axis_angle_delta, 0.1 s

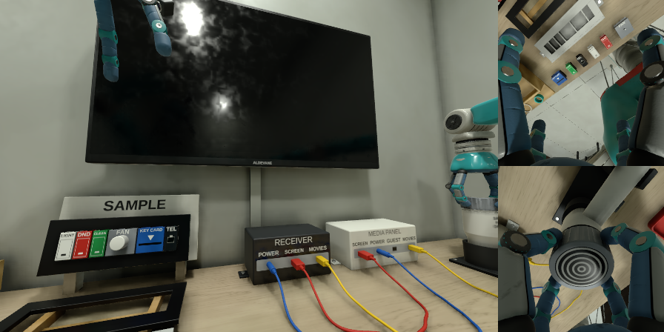R 382 -730 163, 0 0 -100, -96 28 0, 54, tips 0 -33 123, 34 0 123, 0 34 123, -33 0 123. L 346 78 361, 0 0 -100, 0 -100 0, 126, tips 0 73 123, 73 0 123, 0 -73 123, -73 0 123. Base. Camera 161 -28 218, 94 -32 9, -32 -95 0

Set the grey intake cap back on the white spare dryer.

right position: 0.0 0.0 -0.1; rotation: 0.03 0.03 1.00 1.1; gripper: 5.8; thumb: 0.0 -0.3 0.0; index: 0.3 0.0 0.0; middle: 0.0 0.3 0.0; ring: -0.3 0.0 0.0
left position: 0.0 0.0 0.0
base: 0.0 0.0 0.0
